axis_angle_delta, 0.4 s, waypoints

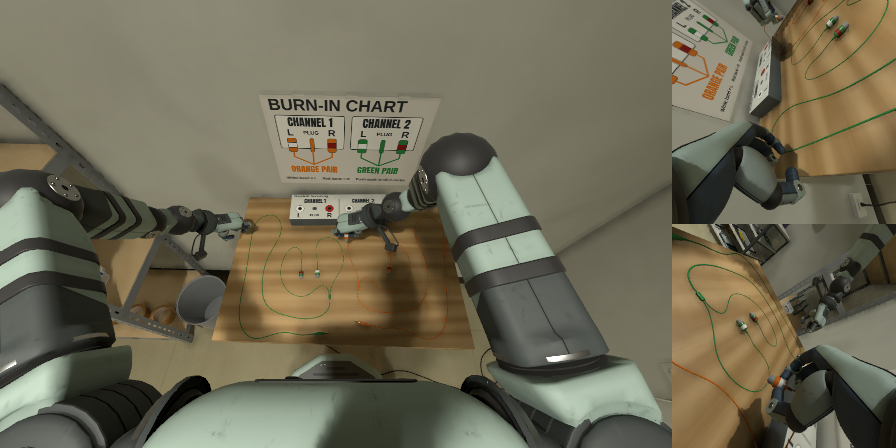R 500 -27 75, 18 9 -98, -1 100 10, 3, tips 14 27 90, 16 49 91, 5 37 55, -9 35 49. L 525 301 38, 12 7 -99, -54 84 0, 12, tips 14 -22 90, 14 -57 92, 5 -37 62, -8 -34 55. Base. Head 0 57. Camera 126 1 724, 54 0 -84, 0 -100 0

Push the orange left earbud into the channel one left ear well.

right position: 5.2 8.2 1.3; rotation: 0.10 -0.96 0.26 25.6; gripper: 0.0; thumb: 0.1 0.3 -0.2; index: 0.1 -0.4 -0.2; middle: 0.0 0.0 0.0; ring: 0.0 0.0 0.0
left position: 0.0 0.0 0.0; gripper: 1.3; thumb: 0.0 0.0 0.0; index: 0.0 0.0 0.0; middle: 0.0 0.0 -0.1; ring: 0.0 0.0 0.0
base: 0.0 0.0 0.0
